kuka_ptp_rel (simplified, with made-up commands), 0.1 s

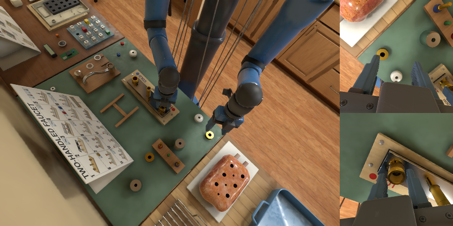R joints -27 -17 121 0 -104 17, 302 -104 954, 0 -1 -100, 17 -99 1, 36. L joints -15 -9 131 0 -112 22, 381 135 1051, 18 -5 -98, 12 -99 7, 58. Torso joints 830. Base. Camera 679 -65 1702, -42 0 -91, -28 95 13

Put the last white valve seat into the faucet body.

R: PTP_REL {A1 0.24, A2 0.09, A3 0.99, A4 0.00, A5 -1.08, A6 -0.25}
